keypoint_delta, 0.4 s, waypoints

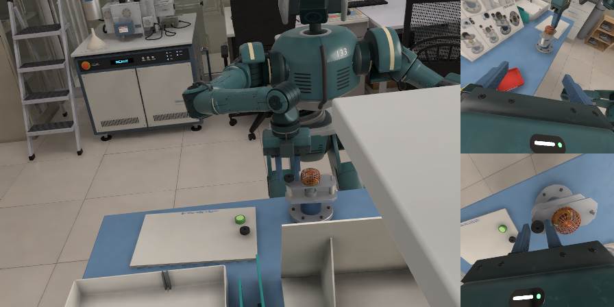R 82 600 949, 1 100 0, 100 -1 -9, 30. L 466 514 1040, -81 46 -37, -39 4 92, 110. Camera 719, -5 48 87, 99 10 0

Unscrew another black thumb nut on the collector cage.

R500501500524499538475499461 L500500500
